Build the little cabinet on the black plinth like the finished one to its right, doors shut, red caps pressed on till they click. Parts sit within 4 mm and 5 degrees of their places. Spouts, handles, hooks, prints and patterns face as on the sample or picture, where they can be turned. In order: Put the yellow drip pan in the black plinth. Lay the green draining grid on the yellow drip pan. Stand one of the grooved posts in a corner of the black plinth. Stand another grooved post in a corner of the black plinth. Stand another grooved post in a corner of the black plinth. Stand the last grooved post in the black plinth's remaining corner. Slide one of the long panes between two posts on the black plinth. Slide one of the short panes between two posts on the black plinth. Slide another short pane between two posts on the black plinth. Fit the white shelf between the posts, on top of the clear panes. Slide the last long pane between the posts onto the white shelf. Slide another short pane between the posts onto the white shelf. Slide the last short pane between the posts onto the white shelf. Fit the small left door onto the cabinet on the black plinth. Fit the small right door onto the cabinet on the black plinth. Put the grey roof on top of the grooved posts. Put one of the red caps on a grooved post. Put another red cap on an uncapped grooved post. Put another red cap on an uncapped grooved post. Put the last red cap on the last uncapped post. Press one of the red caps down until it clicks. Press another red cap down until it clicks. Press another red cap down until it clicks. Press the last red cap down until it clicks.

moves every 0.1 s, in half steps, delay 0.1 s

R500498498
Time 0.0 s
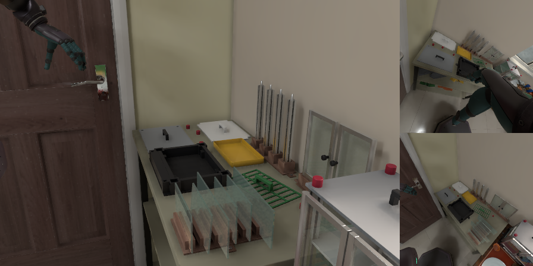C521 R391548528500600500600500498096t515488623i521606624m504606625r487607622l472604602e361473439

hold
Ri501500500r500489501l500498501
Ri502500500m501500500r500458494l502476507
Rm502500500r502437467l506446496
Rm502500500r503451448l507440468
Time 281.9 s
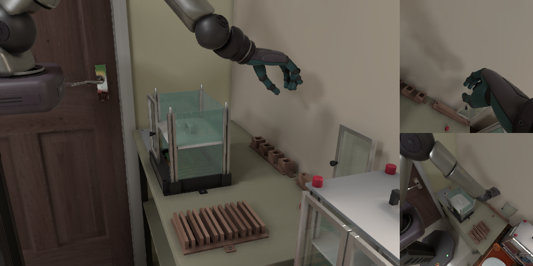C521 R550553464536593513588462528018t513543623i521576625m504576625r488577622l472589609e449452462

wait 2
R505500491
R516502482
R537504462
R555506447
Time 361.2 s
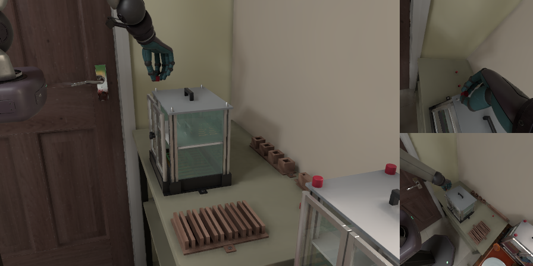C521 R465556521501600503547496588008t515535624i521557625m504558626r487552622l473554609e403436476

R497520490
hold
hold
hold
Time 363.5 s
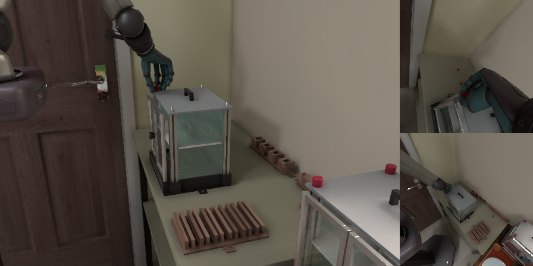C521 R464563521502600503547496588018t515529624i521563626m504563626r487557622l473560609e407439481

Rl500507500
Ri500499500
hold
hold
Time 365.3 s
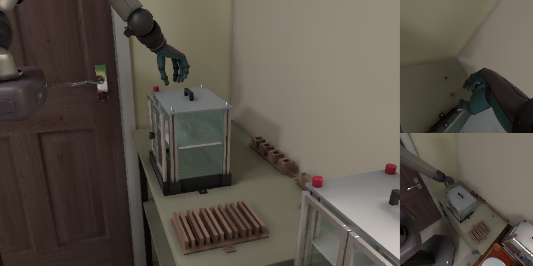C521 R477563544507600507568490573028t515525624i521568626m504569626r487569622l472571609e406447494

R557564611507538491500
R554570605505532491500
R552578600503522494500
R549590590504512496500
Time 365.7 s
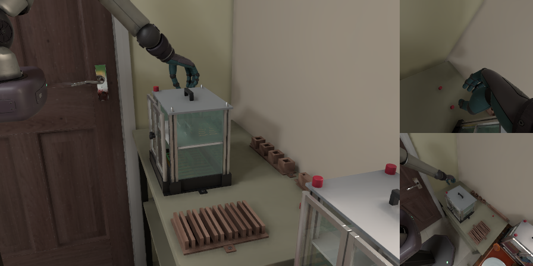C521 R486573562512599509581485557028t515525624i521568626m504569626r487569622l472571609e405463511

R544604580
R539618567
R531628555
R522632542
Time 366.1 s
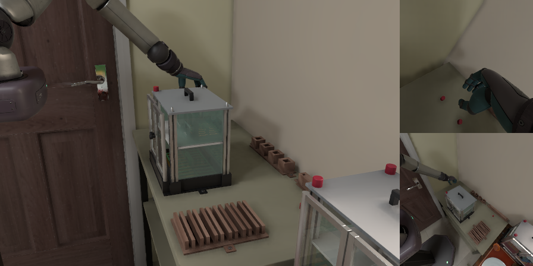C521 R494589576514599509584483552028t515525624i521568626m504569626r487569622l472571609e410482520

R515630527
R507612515
R505584506
R500554502
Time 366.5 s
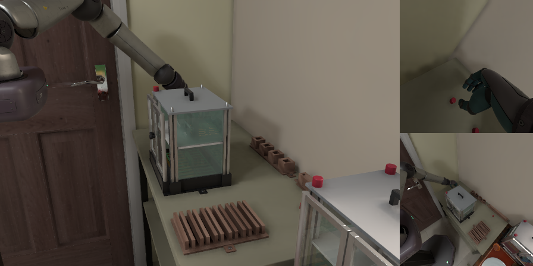C521 R497609582514599509584483552028t515525624i521568626m504569626r487569622l472571609e414503525

hold
hold
hold
hold
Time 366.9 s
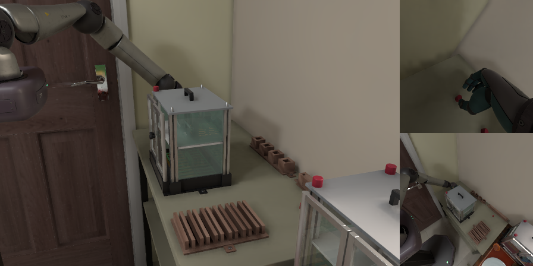C521 R497616583514599509584483552028t515525624i521568626m504569626r487569622l472571609e413510526

hold
R500512496
R500528496
R500540496
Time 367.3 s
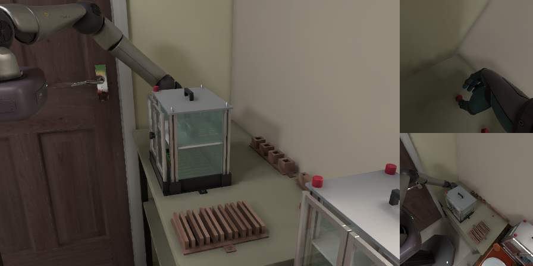C521 R497617583514598509584483552028t515525624i521568626m504569626r487569622l472571609e413510526

R500542496
R500530496
hold
hold
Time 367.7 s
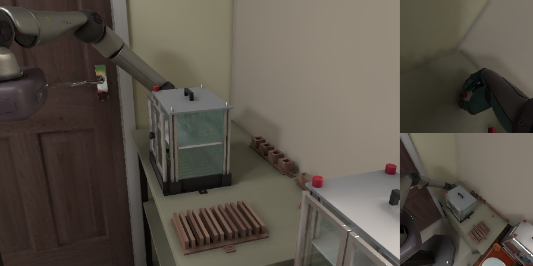C521 R497623582514599509584483552028t515525624i521568626m504569626r487569622l472571609e413517526

hold
Rt500505500i500494500m500494500r500495500l500495500
hold
Ri500494500m500494500r500495500l500495500
Rt500504500i500494500m500494500r500495500l500495500
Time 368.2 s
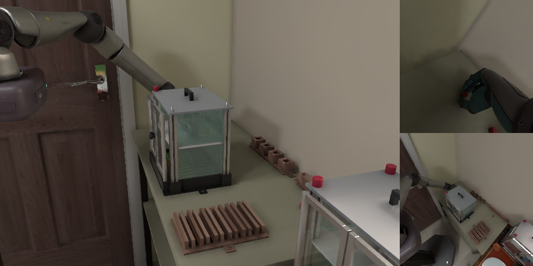C521 R497623582514599509584483552020t515529624i521564626m504564626r487565622l472567609e414517525

Rt500504500i500494500m500494500r500495500
Rt500504500i500494499m500494499r500495500l500496500
Rt500499500i500493499r500495500l500496500
Rt500506498i500496499m500498499r500492500l500492500
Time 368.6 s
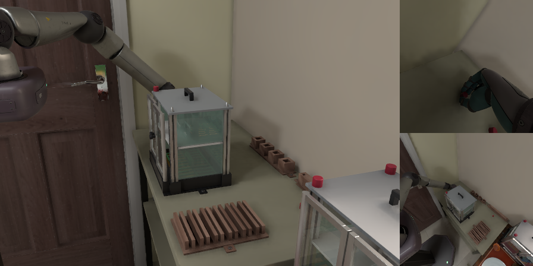C521 R497623582514599509584483552011t515531625i521558626m504558626r487559622l472562609e414517525

Rt501513496i499495498m501497499
Rt502519494i499493497m501496498
Rt501515495i499493497
Rt501510497i500494498m500496498
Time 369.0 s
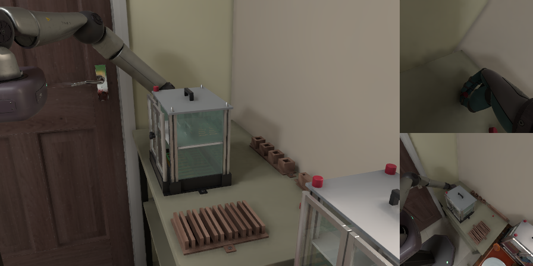C521 R497624582514599509584483552009t515534624i521556626m504558626r487552622l472554609e413517526

R498496498m500495498
R498486498
R498470498
R498444496
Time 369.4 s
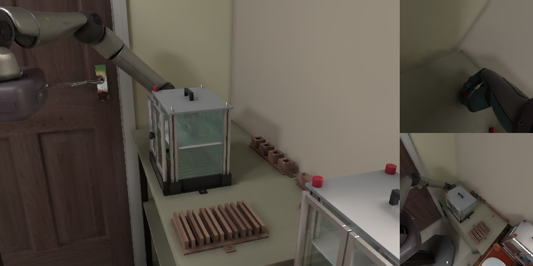C521 R497623582514599509584483552009t516534624i522557626m504558626r487551622l472554609e413517526

R499418494
R499392486
R500374478
R501364466500500498500
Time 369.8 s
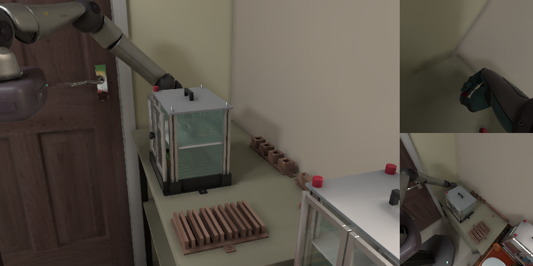C521 R497613582515598510584482552009t516534624i522557626m504558626r487551622l472554609e413507525

R500364454i499493497
R500368440t500509497
R501376428t500510497m500495497
R504384413500500500500t501512496m501494497e491386451
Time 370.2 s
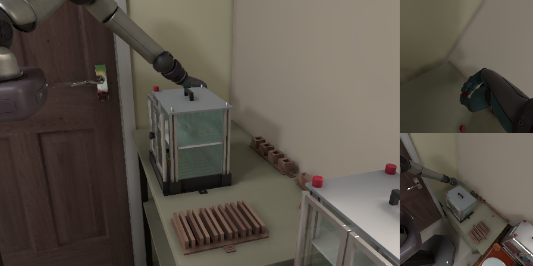C521 R498592576516598510583482552008t516534624i522556625m504558626r487551622l472554609e412486521

R505392403502500498500t501514495i499493497e487394447
R504398393t501515495i499492497e487402443
R503406389t501513496i499493498e494404434
R505408383t501514495i499492497
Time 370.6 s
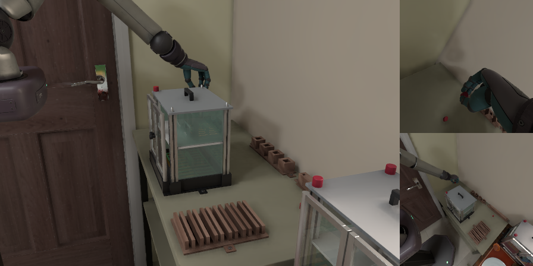C521 R499574562517598510583480552008t515534623i521556625m504558625r487551622l472554609e410469513

R505412383500500500500
R505416387t501509498i499494498m500495498
R504426397t501510497
R502454413t501509497
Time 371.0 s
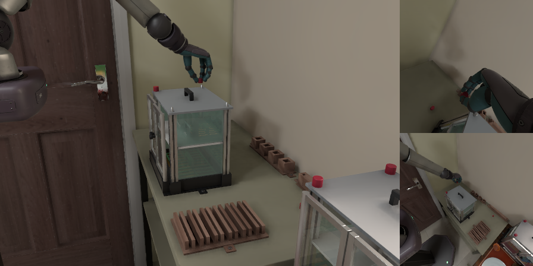C521 R500560544517598511583480552008t515534624i521556625m504558625r487551622l472554609e410454501

R502486434500500500500t501510497
R500514458
R500528478
R499524488
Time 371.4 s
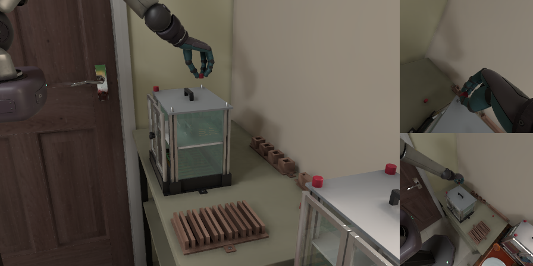C521 R501555533517598511583480552009t516533624i521556625m504558625r487551622l472554609e410448494

hold
hold
hold
hold
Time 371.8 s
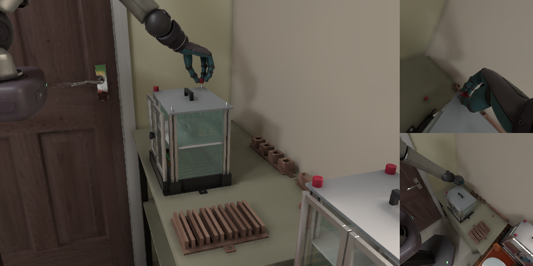C521 R501559531517598511583480552009t516533624i521556625m504558625r487551622l472554609e411450496

R500500500502500498500
R500504502e494512519
R500510502e494518523
R500516500e498520522
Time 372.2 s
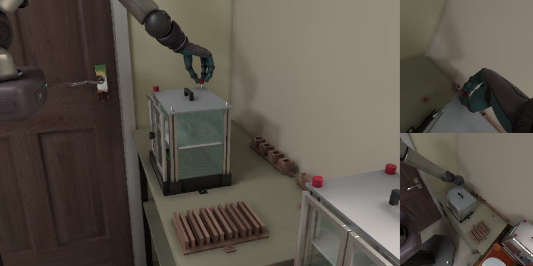C521 R501559532518598511583479552009t516533624i521556625m504558625r487551622l472554609e410451497

R500518498e500520522
R498518496
R498512496
hold
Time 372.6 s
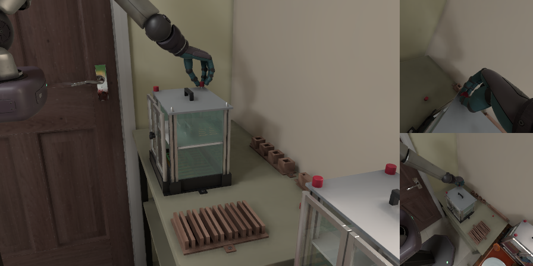C521 R501562532518598511583479552009t515533624i521556625m504558625r487551622l472554609e410454501

hold
hold
Rt500507498i500496498m500496498
Rt500502499i500499499m500499499
Rt500499500i500501500m500501500r500501500l500501500
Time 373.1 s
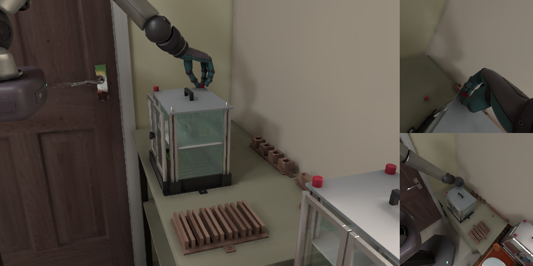C521 R501563532518598511583479552009t515533624i521556625m504558625r487551622l472554609e410454502

Rt500497500i500503500m500503500r500504500l500504500
Rt500495500i500505500m500505500r500506500l500506500
Rt500491500i500512500m500509500r500513500l499511500
Rt500494500i500509500r501510500l500513500
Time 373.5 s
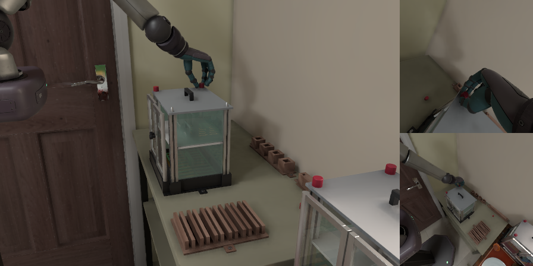C521 R501563532518598511583479552015t515530624i521560625m504561625r487555622l472557609e410454502

Rt500495501r500509500
Rr500506500
Rt500497501
R498498498
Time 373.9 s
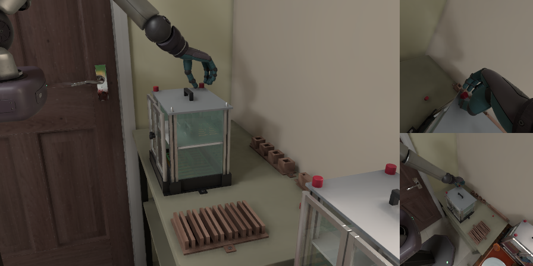C521 R501562532518598511583479552028t515525624i521569625m504568625r487567622l472570609e410454501

R498488498t499497501
R498474498
R498458504500502500500
R499452514500504500500t500502500
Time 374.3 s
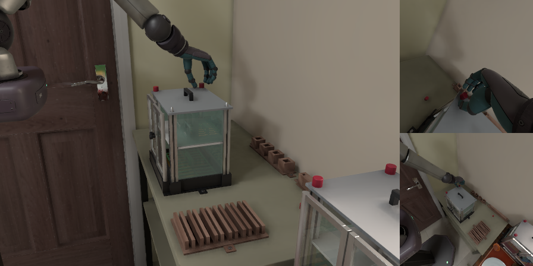C521 R501561532518598511583479552031t515522625i521569625m504569625r487569622l472570609e410453500

R499474534496508502500t500503499
R499510550494514503500
R500554566490522505500
R499590572486530505500
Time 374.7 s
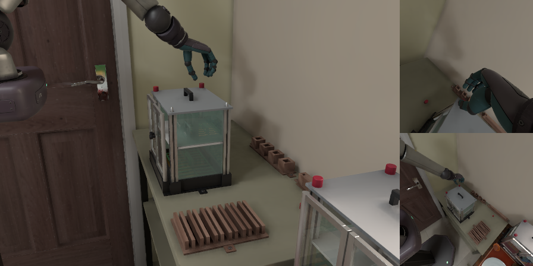C521 R501557536517598509585480549029t515525624i521569625m504569625r487569622l472570609e410450497

R498616568485534507500
R500632558485536507500
R500642544485538509500e525622574
R499646534485538509500e536626561
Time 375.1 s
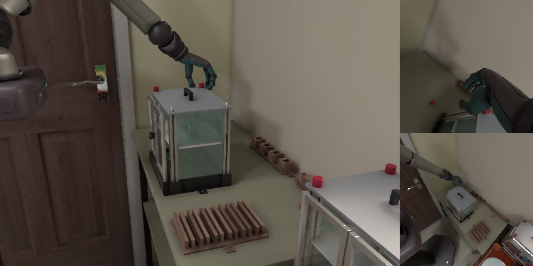C521 R501573547514599499593487535029t515525624i521569625m504569625r487569622l472570609e411464510

R500648524485538509500
R502646516487536511500
R501638508489532509500
R500622502491526509500
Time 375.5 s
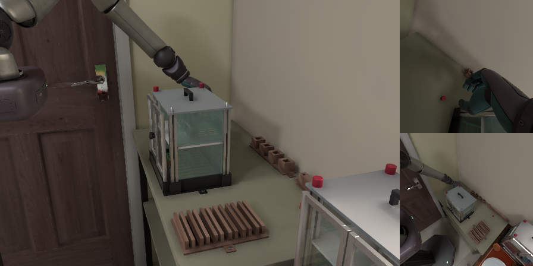C521 R501596552507599488599495515029t515525624i521569625m504569625r487569622l472570609e417484518

R500596500495518507500
R500568498
R498538498
hold
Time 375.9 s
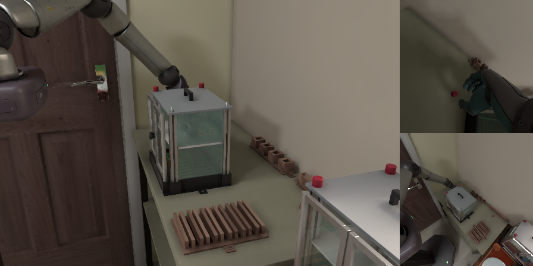C521 R501614552501599483600500504029t515525624i521569625m504569625r487569622l472570609e422499520

hold
hold
hold
R504504502498500500500
R506512503
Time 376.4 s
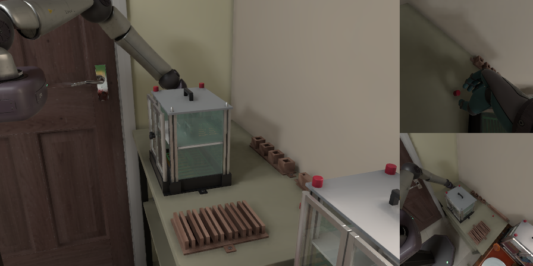C521 R501616552501599483600500503029t515525624i521569625m504569625r487569622l472570609e422501521

R507526505
R504536504
R502536502
R500532500
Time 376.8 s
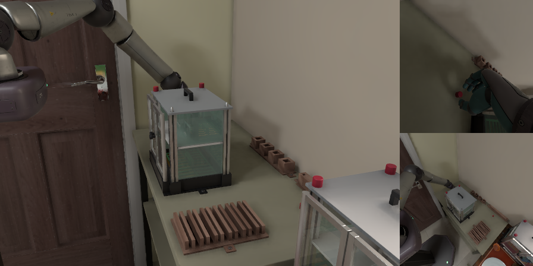C521 R502619553501598482600500503029t515525624i521569625m504569625r487569622l472570609e424506520

hold
R500508498
hold
hold
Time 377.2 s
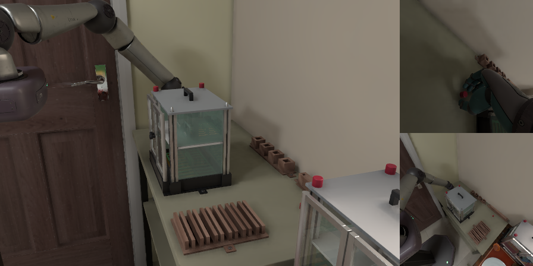C521 R502624554501598482600500503029t515525624i521569625m504569625r487569622l472570609e424510521

hold
Rt500504500i500496500m500495500r500495500l500495500
hold
Rt500504500i500496500m500495500r500495500l501495500
Rt500504500i500496500m500495500r500495500l501495500
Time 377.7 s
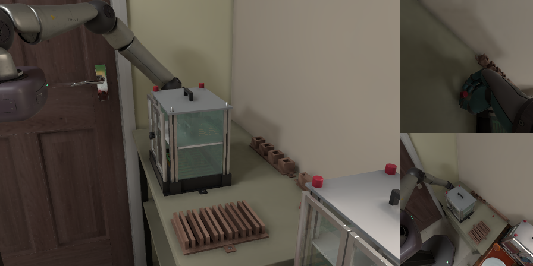C521 R503624553501598482600500503023t515528624i521566625m504565625r487565622l472567609e424510520

Ri500496500m500495500r500495500l500496500
Rt500504500i500496500m500494500r500495500l500496500
Rt500504500i500496500m500494500r500495500l500496500
Rt500499500i500496500m500494499r500495500l500496500
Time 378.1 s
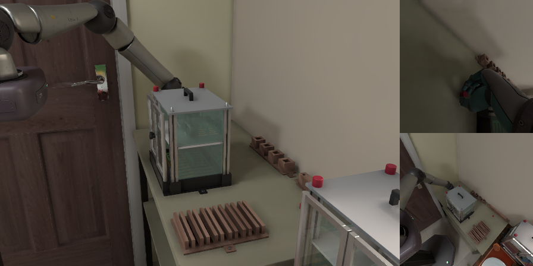C521 R503624553501598482600500503013t515532624i521561625m504558626r487559622l472561609e424510520

Rt500501500i500499500m500498499r500495500l500495500
Rt501508498i500498499m500498499
Rt501516495i500496498m501498498
Rt501519494i499493498m501495498
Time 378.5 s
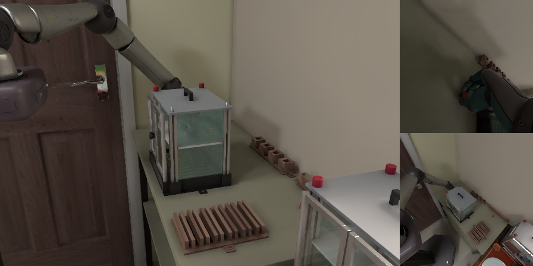C521 R503624553501598482600500503011t515532625i521559625m504556626r487553622l472556609e424510520

Rt500513496
Rt500508498i499493498
R498496498
R498486498t499509497
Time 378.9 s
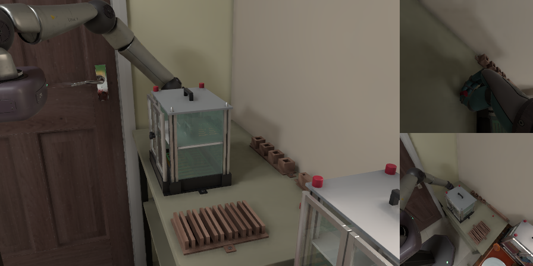C521 R503624553501598482600500503009t516535624i521560626m504558626r487553622l472555609e424510520

R498468498i500494498
R500438498
R502410496
R505382491
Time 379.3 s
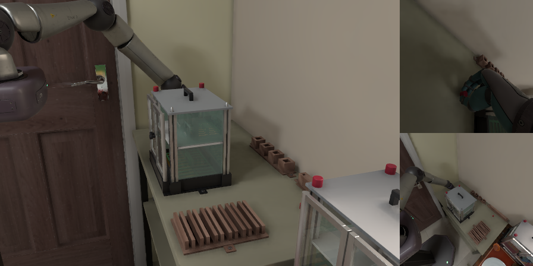C521 R503620554501598482600500503009t516534624i521559625m504557626r487553622l472555609e424506521

R509364485
R518354476
R527356465e508392457
R542364452500500498500e519400446
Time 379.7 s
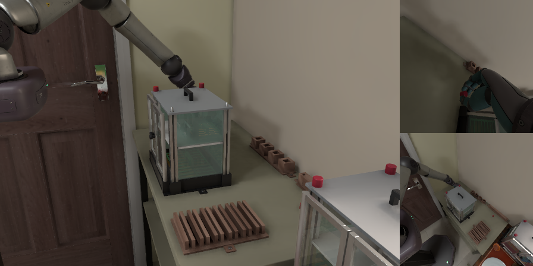C521 R504601552501598483600500503009t516534624i521559625m504557626r487553622l472555609e422490518

R554374439e525412441
R571392421
R580410408
R580426396
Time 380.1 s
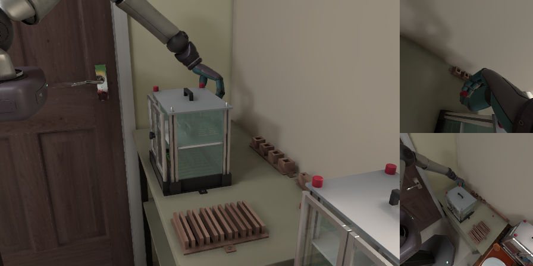C521 R512580544502598483600499503009t516534624i521559625m504557626r487553622l472555609e425475509

R575436384500500498500
R558440374
R539440366
R519442360500500498500
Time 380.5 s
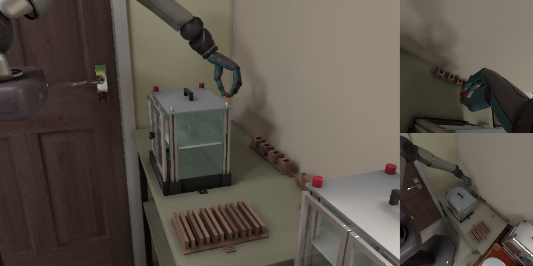C521 R524570527502598483600498503009t516534624i521559625m504557626r487553622l472555609e431467499

R500442357
R484444357
R472444358500500498500
R461448361
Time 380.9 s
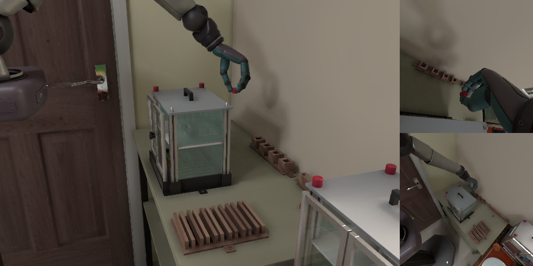C521 R527561505503598483600497503009t516534624i521559625m504557626r487553622l472555609e431456488

R455454368
R457476388
R465502411
R476524442
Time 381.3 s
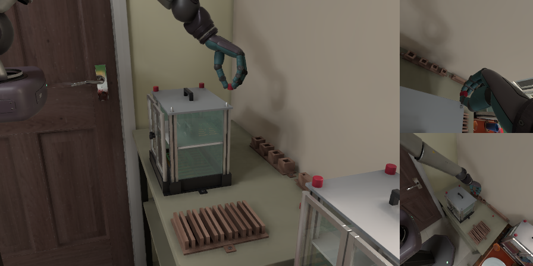C521 R521553484504598483600496503009t516534624i521559625m504557626r487553622l472555609e425445477

R487534467
R493528485
hold
hold
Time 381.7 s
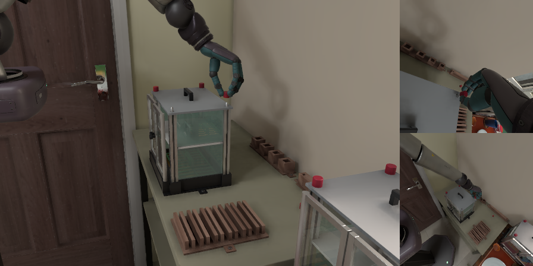C521 R518558477504598482600497503009t516534624i521559625m504557626r487553622l472555609e425446477

hold
hold
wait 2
R500504498
R500508498500498500500
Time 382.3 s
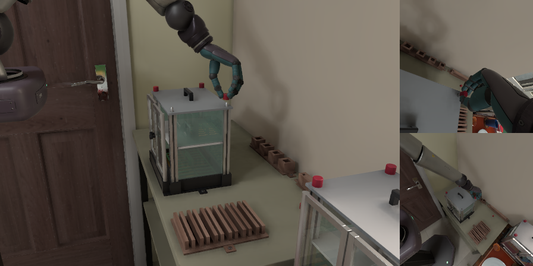C521 R518558477504598482600497503009t516534624i521559625m504557626r487553622l472555609e425446478

R500514498
R500518498
R500520498t498509497m500494497
R500518498
